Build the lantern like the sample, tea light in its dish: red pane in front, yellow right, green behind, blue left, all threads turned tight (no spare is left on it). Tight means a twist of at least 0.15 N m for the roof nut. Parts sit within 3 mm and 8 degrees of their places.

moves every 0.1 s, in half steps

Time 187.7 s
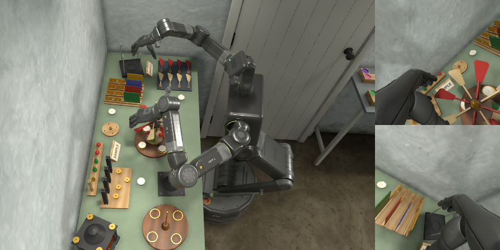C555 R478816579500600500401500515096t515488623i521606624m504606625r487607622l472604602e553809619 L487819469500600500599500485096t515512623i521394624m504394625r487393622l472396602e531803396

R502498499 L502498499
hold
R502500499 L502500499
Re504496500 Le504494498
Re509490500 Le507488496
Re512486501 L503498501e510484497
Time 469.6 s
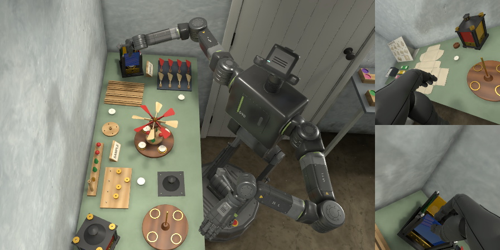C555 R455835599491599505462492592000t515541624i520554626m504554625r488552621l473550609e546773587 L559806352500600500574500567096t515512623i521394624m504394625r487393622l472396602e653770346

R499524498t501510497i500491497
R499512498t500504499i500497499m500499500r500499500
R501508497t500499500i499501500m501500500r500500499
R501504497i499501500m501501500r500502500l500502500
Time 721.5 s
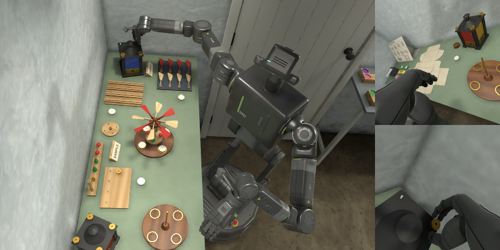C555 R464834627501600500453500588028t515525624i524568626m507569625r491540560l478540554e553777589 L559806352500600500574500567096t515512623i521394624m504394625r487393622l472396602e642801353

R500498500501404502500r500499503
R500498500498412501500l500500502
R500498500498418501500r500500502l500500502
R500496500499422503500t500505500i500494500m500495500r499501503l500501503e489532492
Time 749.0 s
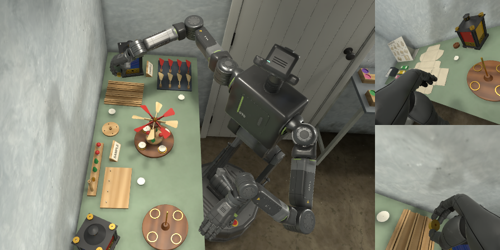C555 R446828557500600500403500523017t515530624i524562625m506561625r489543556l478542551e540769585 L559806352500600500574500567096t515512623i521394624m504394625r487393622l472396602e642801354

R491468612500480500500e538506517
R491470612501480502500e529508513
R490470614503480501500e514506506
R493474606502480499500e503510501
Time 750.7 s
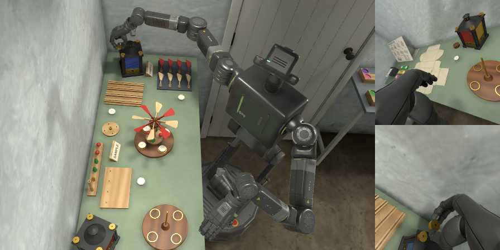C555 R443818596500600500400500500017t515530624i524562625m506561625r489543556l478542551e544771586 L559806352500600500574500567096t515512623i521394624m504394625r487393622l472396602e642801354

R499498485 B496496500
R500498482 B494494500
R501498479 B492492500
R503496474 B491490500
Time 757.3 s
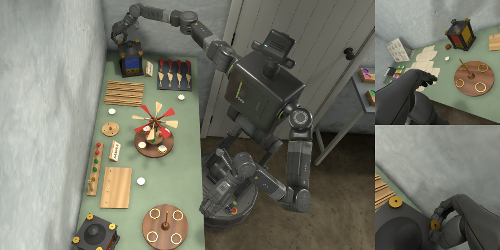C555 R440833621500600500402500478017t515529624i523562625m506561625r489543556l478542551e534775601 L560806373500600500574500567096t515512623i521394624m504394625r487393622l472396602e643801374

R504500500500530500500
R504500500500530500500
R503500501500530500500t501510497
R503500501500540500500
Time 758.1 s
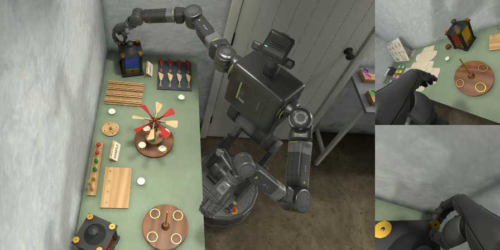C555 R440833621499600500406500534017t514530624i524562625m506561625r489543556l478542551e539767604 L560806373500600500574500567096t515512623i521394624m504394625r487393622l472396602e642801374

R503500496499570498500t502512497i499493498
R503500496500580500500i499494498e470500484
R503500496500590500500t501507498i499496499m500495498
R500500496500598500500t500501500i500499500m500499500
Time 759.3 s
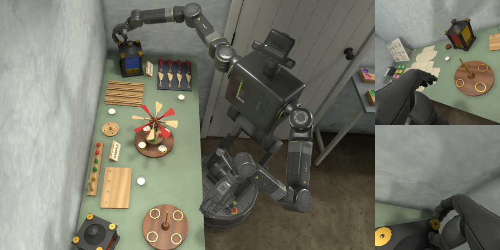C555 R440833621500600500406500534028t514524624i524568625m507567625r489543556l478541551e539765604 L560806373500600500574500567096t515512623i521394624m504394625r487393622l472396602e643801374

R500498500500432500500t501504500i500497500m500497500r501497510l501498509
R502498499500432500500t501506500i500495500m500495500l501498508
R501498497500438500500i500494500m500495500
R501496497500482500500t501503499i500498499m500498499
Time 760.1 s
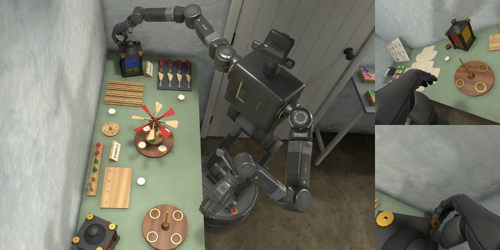C555 R441834622500600500402500521016t514532624i524564625m506562624r491540564l479539557e539766604 L560806372500600500574500567096t515512623i521394624m504394625r487393622l472396602e643801374

R498496496500570500500t503517495i498489497m500492497r500500497e487474491
R498496496500578500500l500500498
R498496496500588500500t503516495i498491497m500493497r500500498l500500498
R498496496500600500500t502508498i499496499m500497499r500500499l500500499
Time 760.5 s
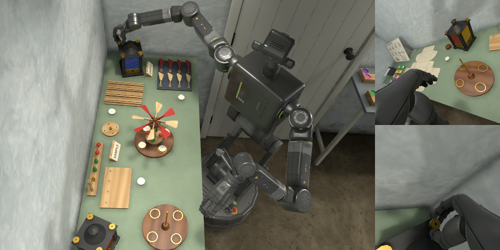C555 R440834621500600500426500567016t513531624i524562625m506562624r491540561l479539554e535762602 L560806373500600500574500567096t515512623i521394624m504394625r487393622l472396602e643801374

R498496496500608500500t501500500i500501500m500501500r500500501l500500501
R500496496500554500500t501500500i500502500m500502500
R501496497500466500500t501499500i500503500m500502500e523496515
R504496498500412500500t501498500i500503500m500502500
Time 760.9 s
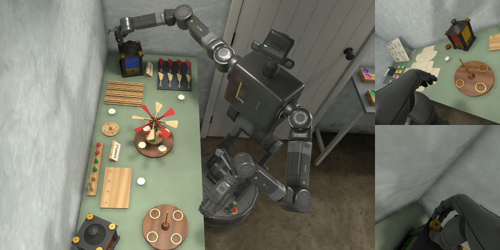C555 R440833621500600500451500587021t514529624i524564625m506564625r491540561l479539555e529763598 L559807372500600500574500567096t515512623i521394624m504394625r487393622l472396602e642801374

R504496500500400500500t500497500i500504500m500503500
R504496500500410500500t500498499i500502500
R501496502500420500500r500500501l500500501e530514514
R500498500500428500500t501499500r500500502l500500502
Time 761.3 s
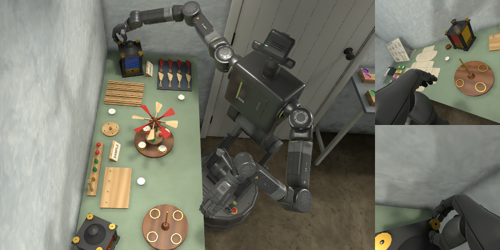C555 R440833621501600500409500541026t514527624i524567625m506567625r491540562l479539556e538763603 L560806373500600500574500567096t515512623i521394624m504394625r487393622l472396602e643801374

R499498498498432501500i500501500m500501500r499500503
R502498499500434500500t501503501i500495500m500496500r499500504l500500503
R502498499500432500500t500504500
R501496497501452502500t500505500m500496500
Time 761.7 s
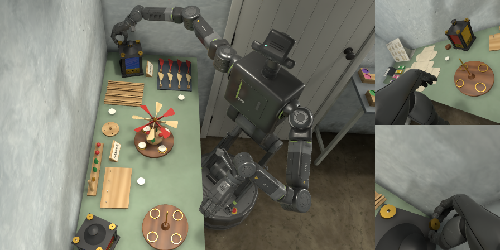C555 R440834622501600500400501496022t515528624i524565625m506565625r490540566l478539559e537770603 L560806373500600500574500567096t515512623i521394624m504394625r487393622l472396602e643801374

R500496496501504502500i499499500m501500500
R503496496502548499500t501514496i499495498m500496498r500501498l501500499
R503496496500564500500t503522492i498490496m500492496r500500497l501500497
R500496496501566502500t503518494i499491497m499493497
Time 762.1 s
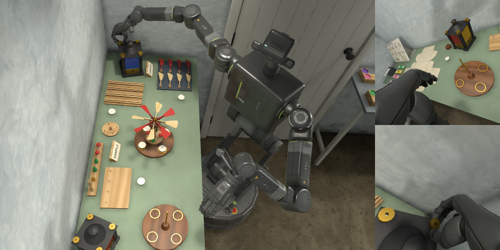C555 R441834622501600500401501514017t514532624i524564625m506563624r490540565l479539558e538766604 L560806373500600500574500567096t515512623i521394624m504394625r487393622l472396602e643801374

R500496496501568502500i498489497m500492497r500500497e491470496
R497496495500574500500t504522492i498487496m499490496r500500497l501500498
R497496495498582501500t504524491i498485495m500489496l501501498
R497496495500590500500t503519494i498489497m500492497l500500498
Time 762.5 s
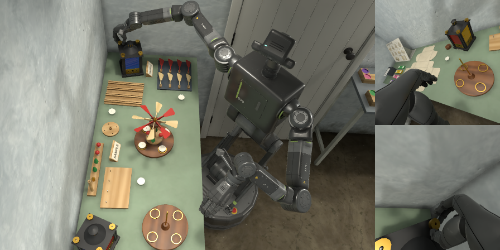C555 R441834622500600500420500560015t513532624i524563625m506561624r490540561l479540555e535761602 L560806373500600500574500567096t515512623i521394624m504394625r487393622l472396602e643801374

R497496495500600500500t502507498i499497499m500498499r500500501l500500501
R497496495500596500500t501500500i500502500m500501500
R498496496500526500500t501499500i500503500m500502500
R501496497500446500500t501499500i500503500m500502500e536488522
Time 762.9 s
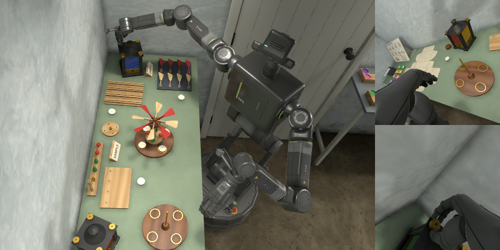C555 R440834621500600500459500591020t512529624i524564625m506564625r490540562l479540556e527763597 L560807372500600500574500567096t515512623i521394624m504394625r487393622l472396602e643801374

R504496500500406500500t502499499i500503500m500502499
R505496502500404500500t501499499
R503496501500416500500m500502500
R500496500499424503500t500499500i500501500
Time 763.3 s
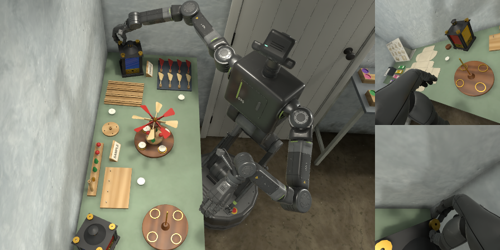C555 R440833621501600500417500555023t514528623i524567625m506566624r490540562l479540556e536760602 L560806373500600500574500567096t515512623i521394624m504394625r487393622l472396602e643801374

R499498498499430503500t501498501r500500502l500500502e516528510
R502498499500432500500t501498501m500502501r500501504l500499504
R502498499502432499500t501503501i500496500m500497501
R502498499502430499500
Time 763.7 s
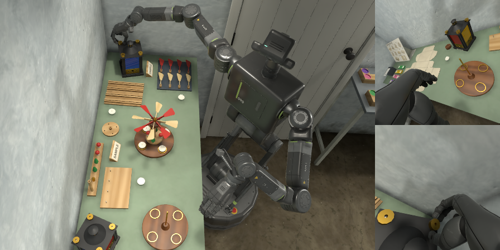C555 R440833622500600500400500505026t515526624i524567625m506567625r490540566l479539559e538767603 L560806373500600500574500567096t515512623i521394624m504394625r487393622l472396602e642801374

R500496496500444500500t500505500i500496500m500496500
Rt500503499i500499499m500499499
R503496496500492500500t501514495i499494498m500495497r500500498l500501498
Rt502518494i499493498m500494497r500500497l501500497
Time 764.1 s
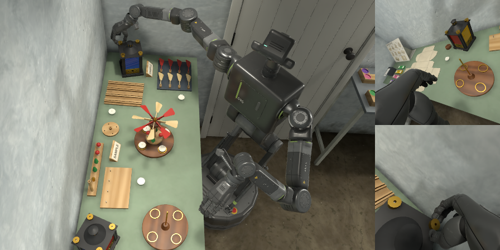C555 R440833622500600500402500480019t515530624i524564625m506563624r490541566l479539560e534771602 L560806373500600500574500567096t515512623i521394624m504394625r487393622l472396602e642801374

R501496497m500494498l501501497
R501496497501506502500t502520493i498490497m500491497r500500497l501501497
R501496497502530499500r500500497
R503496496502554499500t502523492i498489497m499490496l500500498
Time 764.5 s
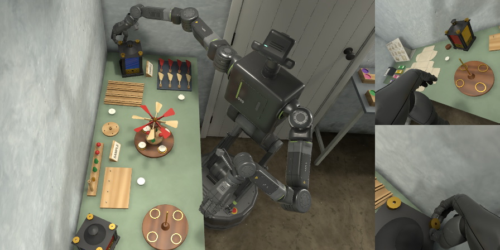C555 R440834622500600500401500488016t515532624i524563625m506563624r490541562l479540556e536770603 L560806373500600500574500567096t515512623i521394624m504394625r487393622l472396602e643801374

R501496497500566500500t502522492r500500497l500500498
R500496496501568502500t502520493i499490497m499491497l500500498e505460502
R500496496500568500500
R500496496500572500500t503517494i498492497m500493497r500501497l500501498
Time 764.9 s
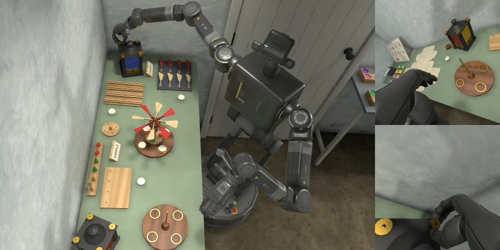C555 R441834621500600500404500527016t514532624i524563625m505562624r490540559l479540554e538762603 L560806372500600500574500567096t515512623i521394624m504394625r487393622l472396602e642801374

R500496496498578501500t503514496i498493498m501494498
R500496496500584500500t503512496i498495498m501495498
R498496496500596500500t501505498i500497499m500498499r500500501
R498496496500608500500t499500500i501500500m499500500l500499501
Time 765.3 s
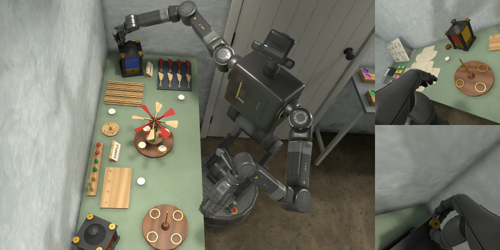C555 R441833621500600500432500574016t514532624i524564625m506562625r490541557l478541552e531760599 L560806373500600500574500567096t515512623i521394624m504394625r487393622l472396602e642801374

R501496497501552502500t500499500i501501500m499501500
R501496497500466500500t501499500i500502500m500502500e521496514
R504496500500412500500t501498500i500503500m500502500
R504496500500404500500t500498500i500503500m500503500
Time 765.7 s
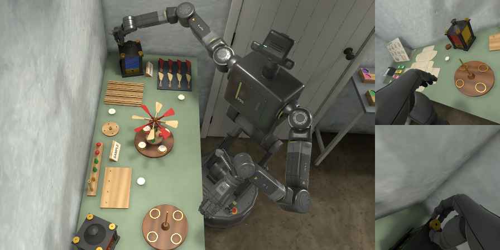C555 R440833621500600500436500577021t514529624i525565625m505565625r490541558l478540553e532760600 L559807372500600500574500567096t515512623i521394624m504394625r487393622l472396602e642801374

R505498502500412500500t500498500
R500498500500422500500t500498500r500499502l501500502
R500498500498432501500t501498500i499501500m501501500l501499504
R499496498500434500500
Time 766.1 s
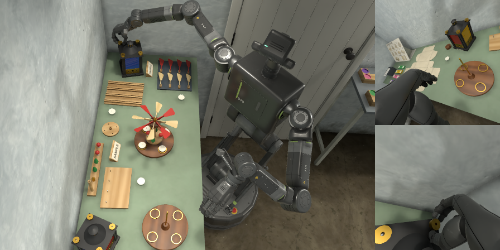C555 R440833621500600500405500532026t514527624i525567625m505567625r490540560l479540555e537761603 L560806373500600500574500567096t515512623i521394624m504394625r487393622l472396602e642801374

R502496499500432500500t501503501i499498501m501497501r500500506l500499505
R502498499500430500500m500496500
R501498497501446502500t501504500i500496500m500495500
R500496496501494502500i500498499m500498499
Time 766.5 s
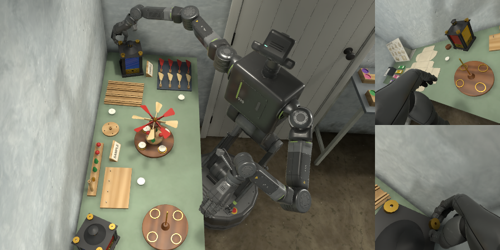C555 R441834622500600499400500492021t515529625i524566626m506565625r491540565l479539559e536769602 L560806373500600500574500567096t515512623i521394624m504394625r487393622l472396602e642801374

R503496496502540499500t501511497i499494498m500495498r500500499l500501499
R503496496500562500500t502519494i499492498m500492497r500500497l501500497
R500496496500566500500t503522493i498490497m500490496e504462498
R500496496500568500500t503520493i498489497r500500497l501500497
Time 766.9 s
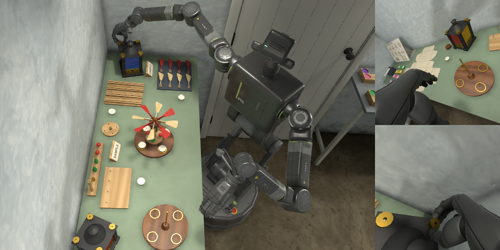C555 R441834622500600500403500523016t514532624i524564625m506562625r491540563l479539557e538762603 L560806373500600500574500567096t515512623i521394624m504394625r487393622l472396602e643801374

R499496494500570500500t503521493m499489496r500500497l501500497
R499496494500576500500t503521492i498488496
R499496494501584502500t503519493i499489497m499491496r500500498l500500498
R497496495501598502500t501509497i500495498m500496498r499500500l500501500
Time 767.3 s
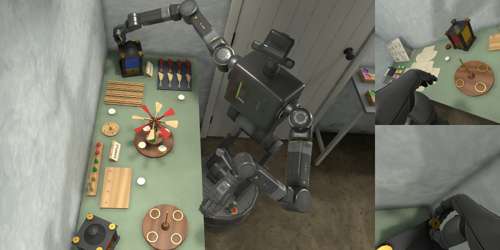C555 R441834621500600500427500568016t514532624i523563625m506562625r491540560l480539554e533758601 L560806373500600500574500567096t515512623i521394624m504394625r487393622l472396602e643801374

R498496496500606500500t501500500i500501500m501501500r500500501l500500501
R498496496500552500500t500499500m501502500
R500496496500464500500t501499500i500503500m501502500
R502496499500412500500t501499500i500503500m500502500e549476531
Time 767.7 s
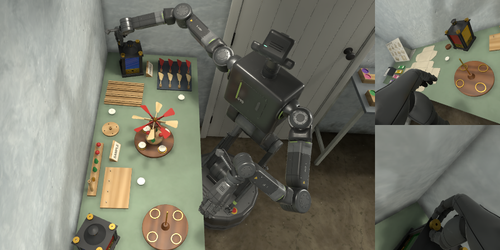C555 R440834621500600500450500587021t513529624i524565625m507565625r491540561l479539555e529760598 L559807372500600500574500567096t515512623i521394624m504394625r487393622l472396602e642801374

R505496502500404500500t501498499i500504500m500502499
R504496500498414501500i500501500m500503499
R502496499498424501500t500499500
R499496498500430500500t500499500m500501500r500500502l500500502
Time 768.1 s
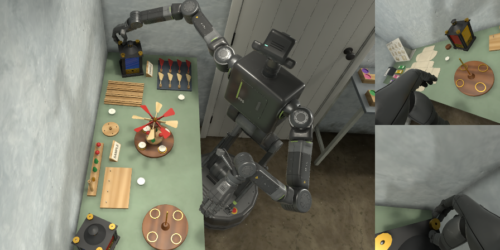C555 R441833621500600499409500542025t514527623i524567625m507567624r491540561l479539555e536758602 L560806373500600500574500567096t515512623i521394624m504394625r487393622l472396602e643801374

R499498498500434500500t501499501i500501501m500501501
R502498499500434500500t501502501i500498501m500498501r499500504l500500504
R502498499500432500500t501503501i500496501m500496501
R501498497501444502500t500505500i500494500m500495500
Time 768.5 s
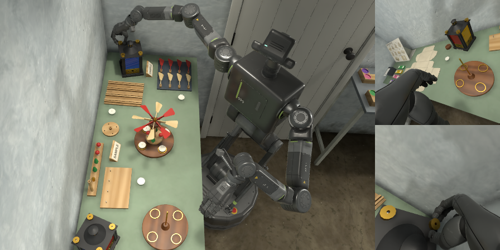C555 R441834622501600499400501498023t515528625i524566626m507566625r490540565l479539559e536766603 L560806373500600500574500567096t515512623i521394624m504394625r487393622l472396602e643801374

R500496496501494502500t500502499i500497499m500500499
R503496496502540499500t501509497i499494498m499497498r500500499l500500499
R503496496502564499500t502517494i499492497m499494497r500500497l500500497e514462506
R501496497501566502500t503523492i498488496m499491496l501500497
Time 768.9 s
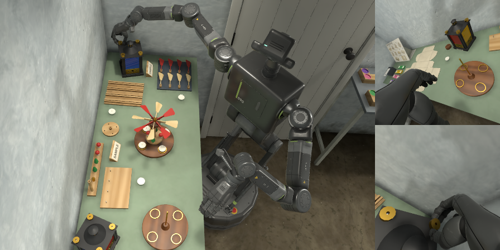C555 R441834622501600500401501512017t514532623i524564626m506563624r490540565l479539558e537763603 L560806373500600500574500567096t515512623i521394624m504394625r487393622l472396602e643801374

R500494496501566502500t504525491i498485495m500490496r500500497
R500494496500568500500t503520493i498488496m500493497r500500497l501501497
R498496496500576500500t503519494m500493498
R498496496498582501500t503516495i497490497m500494498l500500498
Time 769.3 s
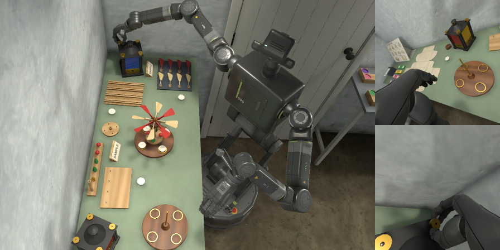C555 R441834621501600500417501556015t514533624i525563625m506562624r490540561l479540555e535757601 L560806373500600500574500567096t515512623i521394624m504394625r487393622l472396602e643801374

R498496496501594502500t502508498i499495499m500497499l500499500
R499496498500608500500t501500500i501500500m500500499r500500501l500500501
R501496497500560500500t501500500i501501500m500501500l500500502
R501496497500474500500t501500500i500502500m500502500
